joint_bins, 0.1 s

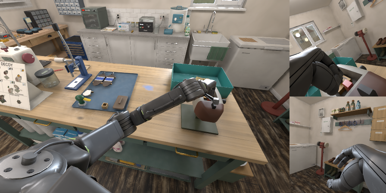R joints -16 37 19 131 -2 -53 82, 487 -414 1078, 79 8 -61, 45 -76 48, 34, tips 12 16 104, 20 62 105, 5 62 105, -8 33 55, -18 32 50. L joints 51 9 -45 94 14 -61 45, 635 -60 1114, 39 -38 -84, -86 17 -48, 0, tips 20 -39 69, 14 -43 105, 5 -37 63, -8 -34 57, -19 -32 53. Torso joints 797. Base. Head 27 42. Camera 128 36 1474, 66 34 -67, 45 -89 0

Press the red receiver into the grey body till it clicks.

128 128 128 128 128 128 128 106 128 128 128 128 128 128 128 128 128 128 128 128 128 128 128 127 128 128 128 128 128 128 0 127 129 128 128 128 128 128 128 128 128 128 128 128 128 127 128 128 128 128 128 128
